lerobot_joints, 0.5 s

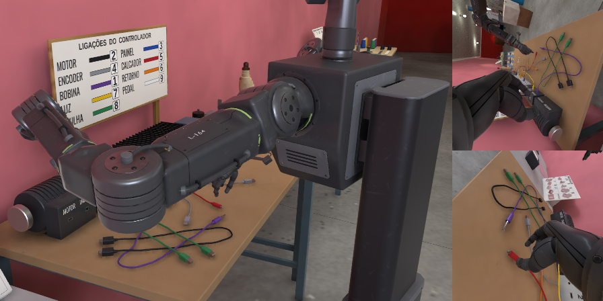R joints 97 41 -143 108 25 -4 33, 454 -131 56, 26 -1 -97, 11 99 2, 17, tips 13 19 104, 12 60 105, 5 36 62, -8 33 56, -18 33 50. L joints -18 79 25 108 117 -64 -99, 452 370 278, 57 -5 -82, 9 100 0, 18, tips 12 -18 104, 13 -60 106, 6 -37 62, -8 -34 55, -18 -33 50. Torso joints 819. Base. Camera -392 897 652, 59 -73 -33, -77 -63 2
{"right_j1.pos": 97.2, "right_j2.pos": 41.1, "right_j3.pos": -142.9, "right_j4.pos": 108.3, "right_j5.pos": 24.8, "right_j6.pos": -4.1, "right_j7.pos": 32.9, "right_grip.pos": 21, "right_thumb_x.pos": 13.0, "right_thumb_y.pos": 18.8, "right_thumb_z.pos": 104.3, "right_index_x.pos": 12.5, "right_index_y.pos": 59.9, "right_index_z.pos": 105.2, "right_middle_x.pos": 5.5, "right_middle_y.pos": 36.5, "right_middle_z.pos": 62.4, "right_ring_x.pos": -8.2, "right_ring_y.pos": 33.4, "right_ring_z.pos": 55.7, "right_little_x.pos": -18.0, "right_little_y.pos": 32.8, "right_little_z.pos": 50.2, "left_j1.pos": -18.0, "left_j2.pos": 79.1, "left_j3.pos": 24.8, "left_j4.pos": 108.4, "left_j5.pos": 117.5, "left_j6.pos": -64.4, "left_j7.pos": -98.6, "left_grip.pos": 22, "left_thumb_x.pos": 12.3, "left_thumb_y.pos": -18.2, "left_thumb_z.pos": 104.5, "left_index_x.pos": 12.9, "left_index_y.pos": -60.2, "left_index_z.pos": 105.6, "left_middle_x.pos": 5.6, "left_middle_y.pos": -37.1, "left_middle_z.pos": 62.4, "left_ring_x.pos": -8.4, "left_ring_y.pos": -33.8, "left_ring_z.pos": 55.5, "left_little_x.pos": -18.0, "left_little_y.pos": -33.2, "left_little_z.pos": 49.7, "t1.pos": 819.4, "forward.pos": 0.0, "left.pos": 0.0, "turn_left.pos": 0.0}

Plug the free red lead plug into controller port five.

{"right_j1.pos": 90.8, "right_j2.pos": 37.7, "right_j3.pos": -141.6, "right_j4.pos": 99.1, "right_j5.pos": 22.9, "right_j6.pos": 2.2, "right_j7.pos": 30.8, "right_grip.pos": 21, "right_thumb_x.pos": 13.0, "right_thumb_y.pos": 18.3, "right_thumb_z.pos": 104.2, "right_index_x.pos": 13.0, "right_index_y.pos": 60.0, "right_index_z.pos": 105.1, "right_middle_x.pos": 5.4, "right_middle_y.pos": 36.6, "right_middle_z.pos": 62.6, "right_ring_x.pos": -8.2, "right_ring_y.pos": 33.3, "right_ring_z.pos": 55.7, "right_little_x.pos": -17.9, "right_little_y.pos": 32.9, "right_little_z.pos": 50.4, "left_j1.pos": -18.0, "left_j2.pos": 79.1, "left_j3.pos": 24.9, "left_j4.pos": 108.5, "left_j5.pos": 117.5, "left_j6.pos": -64.4, "left_j7.pos": -98.6, "left_grip.pos": 22, "left_thumb_x.pos": 12.3, "left_thumb_y.pos": -18.3, "left_thumb_z.pos": 104.5, "left_index_x.pos": 12.8, "left_index_y.pos": -60.3, "left_index_z.pos": 105.5, "left_middle_x.pos": 5.5, "left_middle_y.pos": -37.1, "left_middle_z.pos": 62.4, "left_ring_x.pos": -8.4, "left_ring_y.pos": -33.8, "left_ring_z.pos": 54.8, "left_little_x.pos": -17.8, "left_little_y.pos": -33.2, "left_little_z.pos": 49.7, "t1.pos": 819.4, "forward.pos": 0.0, "left.pos": 0.1, "turn_left.pos": 0.0}
